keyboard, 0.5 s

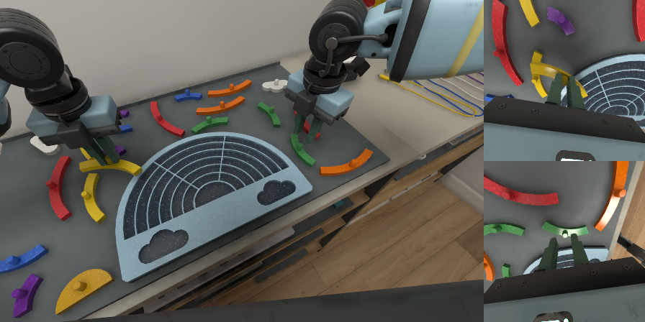R 138 346 343, 0 100 1, 64 1 -77, 24. L -260 337 266, 0 100 0, 97 0 26, 11. Base. Head -5 53. Camera 420, 0 79 61, 100 0 0

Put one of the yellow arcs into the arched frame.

L> d126 f1 w38 q26 x11
